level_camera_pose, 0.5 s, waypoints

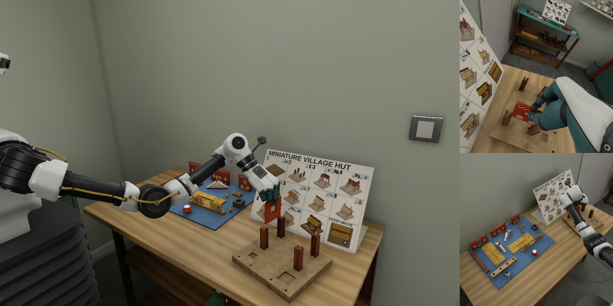R 122 475 848, 21 97 15, 62 -1 -78, 0, tips 16 37 125, 16 54 126, 6 45 64, -10 42 57, -22 42 52. Base. Camera 665, -2 33 94, 100 5 0
R530619462521597515562499422000t500500500i500500500m500500500r500500500l500500500 B500500500

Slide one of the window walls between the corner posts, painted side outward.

R530621462522597515563497422001t502508498i501492497
